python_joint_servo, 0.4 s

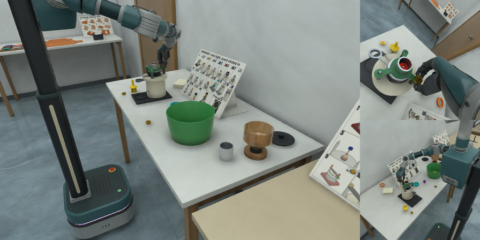R joints 66 22 -87 70 103 -55 -61, 544 52 936, -1 -1 -100, -12 99 -1, 20, tips 15 29 125, 24 64 126, 6 65 126, -10 40 66, -21 39 59. Torso joints 845. Base. Camera 29 -1288 1333, 36 80 -48, 90 -43 -4
arm.servo_j([1.150, 0.378, -1.520, 1.219, 1.799, -0.960, -1.058])
arm.gripper.move(0.020)
arm.move_thumb(0.015, 0.029, 0.125)
arm.move_index(0.024, 0.064, 0.126)
arm.move_middle(0.006, 0.065, 0.126)
arm.move_ring(-0.010, 0.040, 0.066)
arm.move_little(-0.021, 0.039, 0.059)
torso.move(0.845)
base.move(0.000, 0.000, 0.000)

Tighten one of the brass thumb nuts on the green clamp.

arm.servo_j([1.171, 0.430, -1.584, 1.328, 1.695, -0.808, -0.768])
arm.gripper.move(0.002)
arm.move_thumb(0.018, 0.056, 0.115)
arm.move_index(0.022, 0.054, 0.122)
arm.move_middle(0.005, 0.052, 0.119)
arm.move_ring(-0.010, 0.040, 0.061)
arm.move_little(-0.021, 0.039, 0.056)
